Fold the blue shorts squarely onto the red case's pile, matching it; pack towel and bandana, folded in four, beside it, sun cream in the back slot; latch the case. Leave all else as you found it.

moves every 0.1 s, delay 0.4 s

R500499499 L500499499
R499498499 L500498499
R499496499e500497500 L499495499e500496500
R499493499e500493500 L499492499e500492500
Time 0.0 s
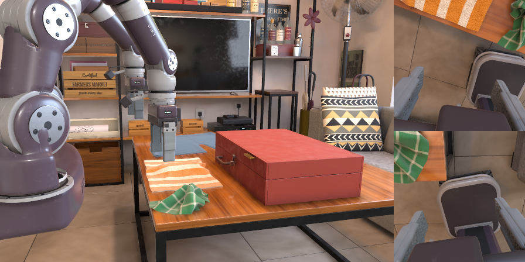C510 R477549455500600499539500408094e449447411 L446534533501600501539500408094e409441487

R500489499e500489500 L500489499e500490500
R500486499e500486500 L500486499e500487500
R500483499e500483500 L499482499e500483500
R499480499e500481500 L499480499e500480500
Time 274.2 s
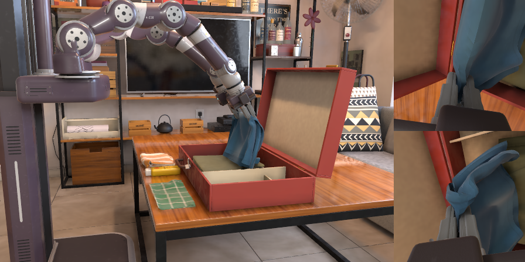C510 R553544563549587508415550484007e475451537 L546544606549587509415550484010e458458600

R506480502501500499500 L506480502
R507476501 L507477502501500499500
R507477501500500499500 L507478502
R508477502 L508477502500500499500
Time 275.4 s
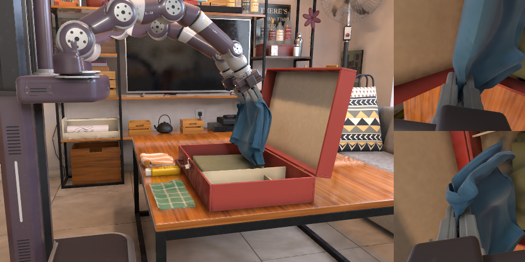C510 R561527565552585509416552485007e474445536 L553527608551585509416552485010e458453600

R500496500500500499500 L500496501
L499498500
hold
hold
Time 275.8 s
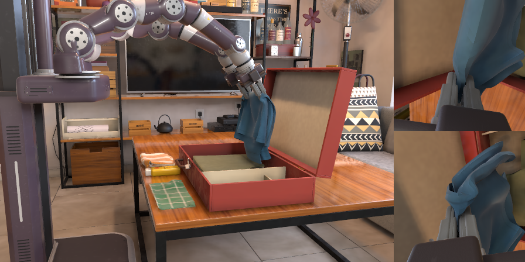C510 R564522566553584509417554485007e474445536 L556522609553584509417554485010e459453601

hold
hold
hold
hold
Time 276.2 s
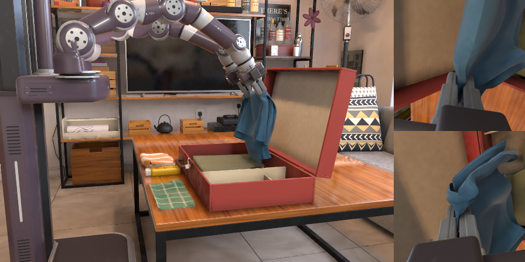C510 R564521566554584509417554485007e474445536 L557521609554584509418555485010e459453601

hold
hold
hold
hold
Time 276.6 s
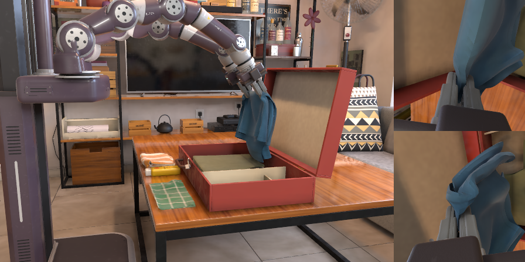C510 R564521566554584509417554485007e474445536 L557521609554584509418555485010e459453601

hold
R499503500 L498504500
R499509500 L498509500
R499512499 L499511500
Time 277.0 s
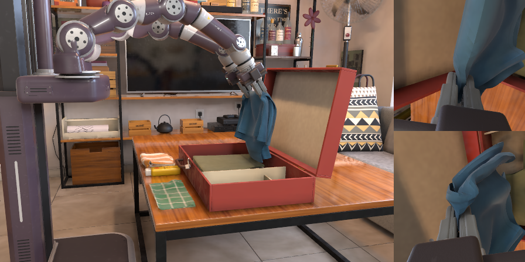C510 R564521566554584509417554485007e474445536 L557521609554584509418555485010e459453601

R499511499 L499511500
R498510500 L498511499
R498510500 L498511499
R497511499 L497511499
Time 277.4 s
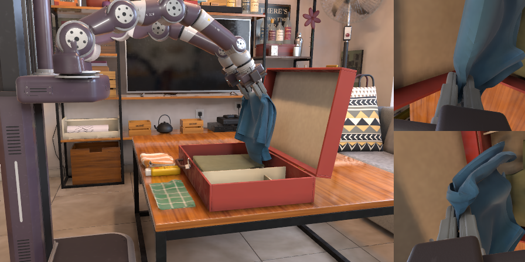C510 R564524566553584509417554485007e475447536 L557524609554584509418554485010e459454601

R497511499 L496512500
R497511499 L496512499
R496511499 L497511499
R496511499 L497511499
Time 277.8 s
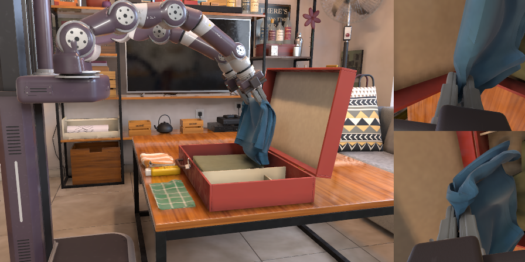C510 R564529566553584509417554485007e476450536 L557529609554584509418554485010e460458601

R497511500 L496511500
R497512500 L496511499
R496512499 L496511499
R496511499 L496511499
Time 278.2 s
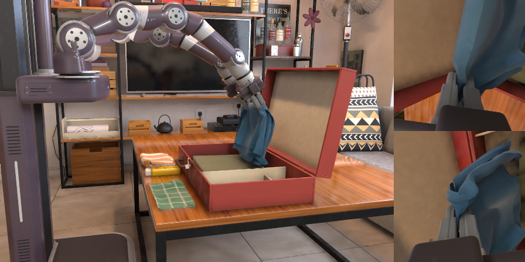C510 R563535565553584509417554485007e476452537 L556535608554584509418555485010e460460601

R497510499 L497510500
R497506499 L497506500
hold
hold
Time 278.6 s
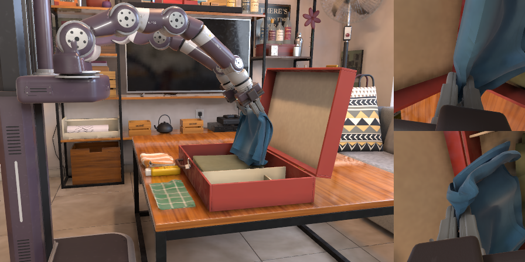C510 R562541565553584509417554485007e477456537 L555541608554584509418554485010e460463600

hold
hold
hold
L499499500
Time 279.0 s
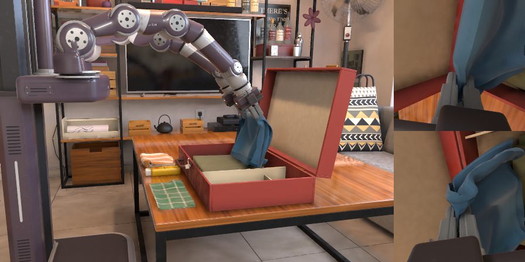C510 R562544565554584509417554485007e477457537 L554544608554584509418555485010e460465601

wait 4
R497503499501500500500 L496503499
R494507499 L494507498500500501500
R493509498500500501500 L493509498
R492508498500499501500 L491509498499500501500
